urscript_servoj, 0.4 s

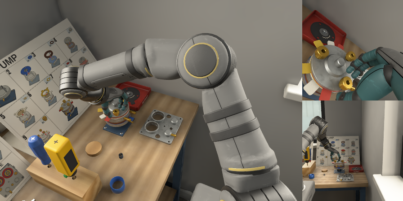R joints -128 -46 -125 91 -72 86 128, 477 -204 108, 0 0 -100, -30 -95 0, 35, tips 12 15 104, 20 63 105, 5 63 106. Torso joints 573. Base. Camera 143 204 638, 33 -64 -69, -90 -43 -3
servoj([-2.2399, -0.7974, -2.1890, 1.5806, -1.2516, 1.5049, 2.2380])
rq_move(143)
set_thumb([0.012, 0.015, 0.104])
set_index([0.020, 0.063, 0.105])
set_middle([0.005, 0.063, 0.106])
set_torso([0.573])
set_base([0.000, 0.000, 0.0000])

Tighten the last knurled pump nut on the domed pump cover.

servoj([-2.2299, -0.7710, -2.1697, 1.5682, -1.2323, 1.5271, 2.2103])
rq_move(144)
set_index([0.019, 0.063, 0.106])
